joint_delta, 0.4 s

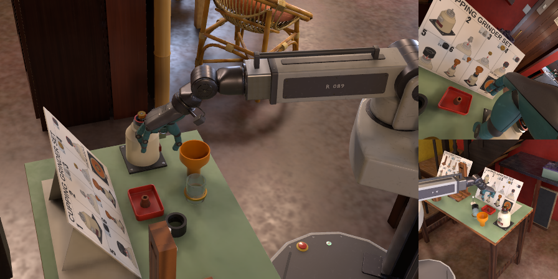R joints -21 85 41 1 -48 -3, 634 237 182, 1 -1 -100, 92 38 0, 70, tips 15 5 122, 24 90 123, 6 90 123, -9 32 79, -18 32 70. Torso joints 708. Camera 229 1256 1132, 19 -74 -64, -95 -30 6

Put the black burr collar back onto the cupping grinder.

R427446487551548429500t500500500m500500500r500500499l500500501
